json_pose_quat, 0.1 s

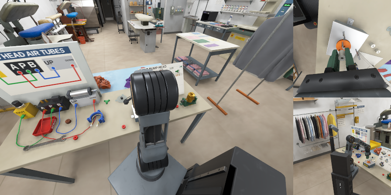R 329 -201 140, 1 -1 -100, 100 -1 1, 19. Base. Head -48 45. Camera -6 106 665, 47 -52 -71, -74 -67 0
{"arm": {"position": [0.329, -0.201, 0.140], "rotation": [0.006, 0.710, 0.704, -0.001], "gripper": 0.019}, "base": [0.000, 0.000, 0.000], "head": [-0.839, 0.790]}

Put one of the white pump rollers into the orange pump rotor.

{"arm": {"position": [0.331, -0.198, 0.124], "rotation": [0.006, 0.711, 0.703, 0.002], "gripper": 0.009}, "head": [-0.837, 0.790]}
